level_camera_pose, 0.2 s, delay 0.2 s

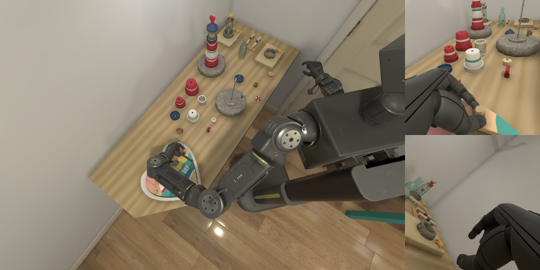R 534 831 695, -16 71 69, -31 -70 65, 16, tips 13 20 104, 13 59 105, 6 37 62, -8 34 55, -18 33 50. L -124 890 246, 56 82 7, 12 1 -99, 5, tips 13 -25 105, 13 -49 106, 6 -37 54, -9 -35 48, -18 -34 44. Base. Camera 1792, -3 94 35, 100 3 0
R633708424484571569469430565016t500500500i500500500m500500500r500500500l500500500 L469722311556582507512501401005t500500500i500500500m500500500r500500500l500500500 B500500500

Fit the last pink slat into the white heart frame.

R634708424484571569469430565016l500500501 L469724310556582505508500400000t500494499i501504499m500500501r500500501l501500501
